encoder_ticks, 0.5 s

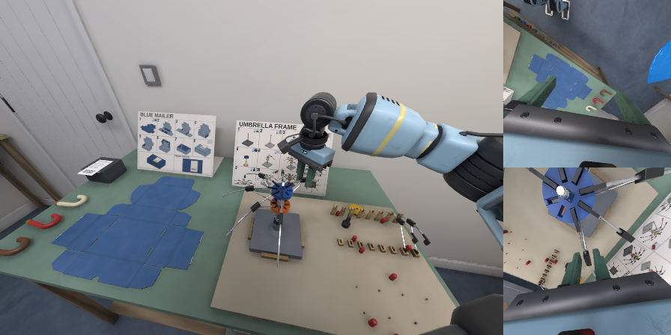R joints 119 44 -85 93 -86 99 -64, 533 -255 1028, -1 -1 -100, 92 39 -2, 22. L joints 17 123 36 86 124 -115 17, 371 466 1292, 0 0 -100, 0 100 0, 110. Torso joints 430. Base. Head -12 36. Camera 187 -19 1355, 79 -17 -59, -21 -98 0
3402,2551,1083,3106,1069,3180,1322,22,2239,3443,2463,3032,3463,736,2245,110,430,0,0,2048,1909,2456

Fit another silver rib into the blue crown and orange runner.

3431,2706,1109,3167,1092,3226,1098,22,2237,3441,2461,3034,3461,738,2245,110,431,0,0,2048,1910,2456
